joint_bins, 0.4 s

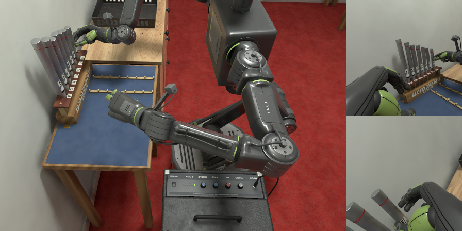R joints 111 20 -134 101 -154 80 25, 650 -144 991, 90 30 -32, 32 -95 2, 26, tips 15 26 125, 24 68 126, 6 67 125, -10 40 64, -21 39 59. L joints 97 90 -91 113 137 -37 -18, 443 275 1053, 14 -62 -77, -82 36 -44, 36, tips 15 -21 124, 24 -73 125, 6 -72 126, -10 -40 66, -21 -39 59. Torso joints 360. Base. Camera 356 858 1717, -8 -61 -79, -99 11 1

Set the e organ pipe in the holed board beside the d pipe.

136 133 126 143 129 134 130 69 128 128 128 128 128 128 128 128 128 128 128 129 128 128 128 128 128 128 128 128 128 128 96 128 128 128 128 128 128 128 128 128 128 128 128 128 128 128 128 128 128 128
